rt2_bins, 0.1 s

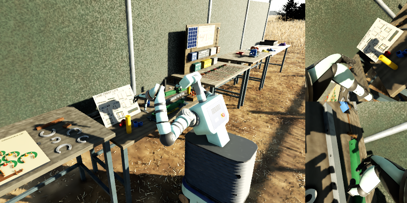R 742 -471 85, 19 -30 -94, 87 49 2, 14, tips 14 21 91, 14 58 91, 5 37 62. L 380 465 340, 31 15 -94, -95 -4 -32, 81, tips 13 10 103, 18 -89 104, 3 -90 105. Base. Camera -477 1237 883, 63 -66 -41, -73 -69 -2

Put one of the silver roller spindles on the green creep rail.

0 128 128 128 128 128 128 211 128 128 128 128 128 128 128 128 128 128 129 128 128 128 128 0 128 128 128 128 128 128 128 128 128 128 127 129
